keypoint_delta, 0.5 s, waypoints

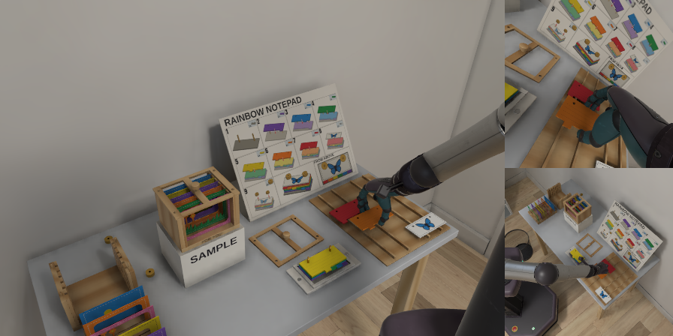R 314 754 856, 0 100 0, -51 0 86, 47, tips 15 15 125, 24 77 126, 6 77 126, -10 41 61, -22 40 56. Base. Camera 811, -1 57 82, 100 1 0

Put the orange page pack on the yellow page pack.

R439470445492501515506500489t500505499i500498500m500498499r500500500l500499500
